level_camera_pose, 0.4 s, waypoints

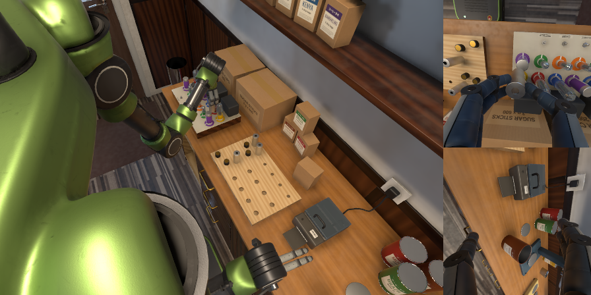R 177 789 136, 64 73 24, 69 -68 26, 126, tips 0 -75 146, 12 74 147, -12 74 147. L -64 781 846, 3 100 -6, -42 7 90, 21, tips 0 19 144, 12 -18 146, -12 -19 146. Base. Camera 996, -2 81 59, 100 2 0
R544697284564573524569432526126t500500500i500500500m500500500 L484695461503600494458507590021t500500500i500500500m500500500 B500500500

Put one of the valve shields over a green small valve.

L473694475502600495458506590006t500475489i500521491m500522491
